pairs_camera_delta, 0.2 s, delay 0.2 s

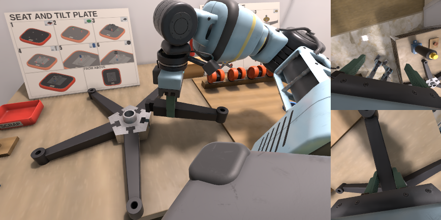R 18 -7 432, 1 77 64, -18 63 -75, 36. L -437 117 -4, 0 76 65, 21 -64 74, 110. Base. Head -52 40. Camera 362, 0 -76 -65

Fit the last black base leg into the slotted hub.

R: position x=-18 y=+19 z=+11 rotation rx=+0.0 ry=-2.9 rz=-2.0 grip=-9 | L: position x=+1 y=+0 z=+0 | base forward=+0 left=+0 turn_left=+0.0
